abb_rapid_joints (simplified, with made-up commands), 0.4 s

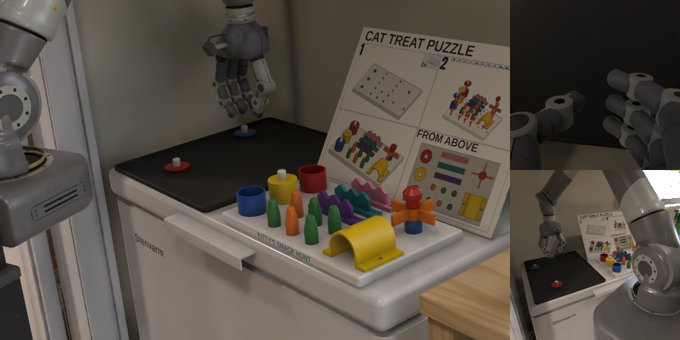R joints 17 34 14 91 -28 65 -91, 647 -67 109, 0 0 -100, 27 96 0, 24, tips 0 -24 176, 30 22 178, 0 23 178, -30 22 178. Torso joints 743. Base. Camera -755 -1031 591, 77 53 -35, 54 -84 -9
MoveAbsJ [16.9,34.3,14.4,91.4,-27.8,65.2,-91.4], v10, fine, tool0;
g_MoveTo 24.1;
Set_thumb [0.0,-24.5,176.1];
Set_index [30.3,21.9,177.8];
Set_middle [0.0,22.9,178.0];
Set_ring [-30.3,22.2,177.7];
Set_torso [743.2];
Set_base [0.0,0.0,0.0];

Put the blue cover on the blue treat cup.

MoveAbsJ [8.9,43.7,14.3,75.8,-31.6,72.6,-89.4], v300, fine, tool0;
g_MoveTo 23.6;
Set_thumb [0.0,-24.0,175.5];
Set_index [30.3,22.3,177.9];
Set_middle [0.0,23.2,178.4];
Set_ring [-30.3,21.7,177.7];
Set_base [0.1,0.0,0.0];
